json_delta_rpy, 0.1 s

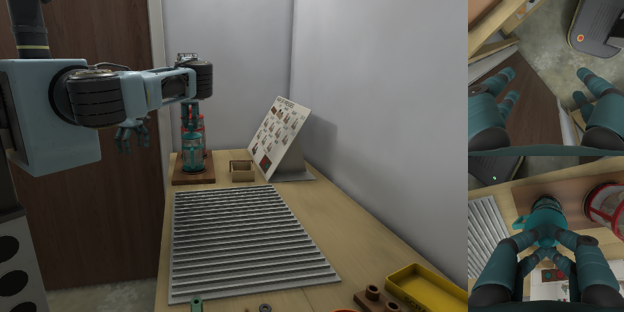R 530 38 964, -1 0 -100, 77 64 0, 0, tips 18 -4 130, 19 6 131, -19 5 131, -19 -5 131. L 383 204 880, 0 0 -100, -97 -26 0, 80, tips 19 48 131, 19 -48 131, -19 -48 131, -19 48 131. Base. Camera -188 -791 1201, 72 62 -32, 65 -76 -1

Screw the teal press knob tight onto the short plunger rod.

{"right": {"position": {"x": 0.0, "y": 0.1, "z": -2.0}, "index": {"index_x": 0.0, "index_y": -2.0, "index_z": -1.5}, "middle": {"middle_x": 0.0, "middle_y": -1.7, "middle_z": -1.1}, "ring": {"ring_x": 0.0, "ring_y": 1.2, "ring_z": -1.5}}, "left": {"position": {"x": -0.3, "y": 0.0, "z": 0.1}, "grip": 0.72}}
